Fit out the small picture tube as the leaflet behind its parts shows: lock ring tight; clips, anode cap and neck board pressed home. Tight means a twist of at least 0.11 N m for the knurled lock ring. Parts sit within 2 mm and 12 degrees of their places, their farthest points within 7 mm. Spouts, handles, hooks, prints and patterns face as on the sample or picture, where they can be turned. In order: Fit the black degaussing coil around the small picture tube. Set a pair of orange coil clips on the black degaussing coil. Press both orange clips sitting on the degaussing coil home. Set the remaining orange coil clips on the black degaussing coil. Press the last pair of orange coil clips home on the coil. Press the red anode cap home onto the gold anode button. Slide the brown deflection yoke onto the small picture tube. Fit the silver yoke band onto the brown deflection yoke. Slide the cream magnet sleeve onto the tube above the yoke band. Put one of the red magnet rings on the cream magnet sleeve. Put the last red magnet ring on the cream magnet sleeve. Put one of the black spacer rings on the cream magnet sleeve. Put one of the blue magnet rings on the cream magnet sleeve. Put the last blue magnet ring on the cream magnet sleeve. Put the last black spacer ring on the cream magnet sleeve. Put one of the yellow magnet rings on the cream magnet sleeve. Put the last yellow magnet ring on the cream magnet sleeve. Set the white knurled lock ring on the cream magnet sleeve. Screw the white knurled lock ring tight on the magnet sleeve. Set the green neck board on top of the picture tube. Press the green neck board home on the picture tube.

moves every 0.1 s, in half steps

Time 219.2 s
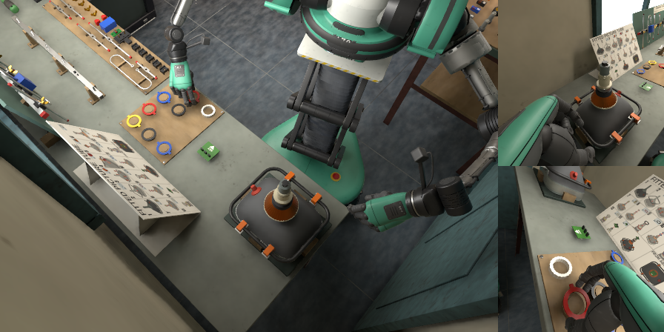C563 R452780461513599501503500400048t515514625i524578626m506578626r490540564l479540559e480687543 L571721334479588542589500545022t515479625i515428625m506457574r490460566l479461560e661702380

R530444440
R534438426m500498500e478480483
R538434419e476484481
R540432418m500498499e474490476
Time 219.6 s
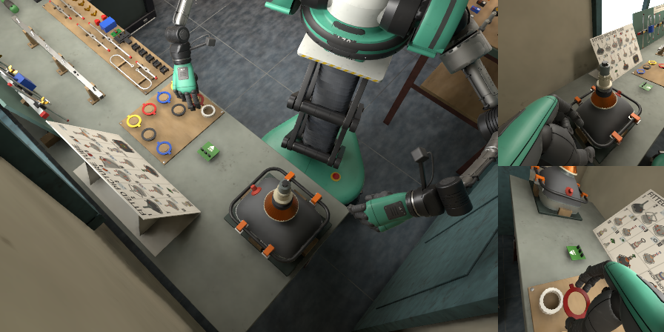C563 R458768447512599501503501400047t515515625i524577626m506577626r490540564l479539558e476683540 L571721334479588542589500545022t515479625i515428625m506457574r490460566l479461560e661702380

R544436419
R545438417
R549440416
R549440418
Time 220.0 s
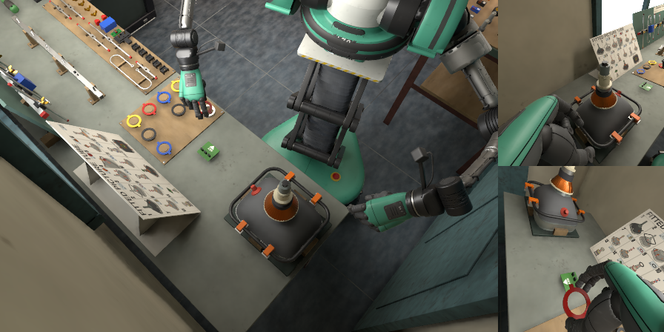C563 R467755430512599501503501400047t515515625i524577626m506577625r490540564l479539558e469681532 L571721334479588542589500545022t515479625i515428625m506457574r490460566l479461560e661702380

R549442418
R549442416498500499500
R553444417
R553444417
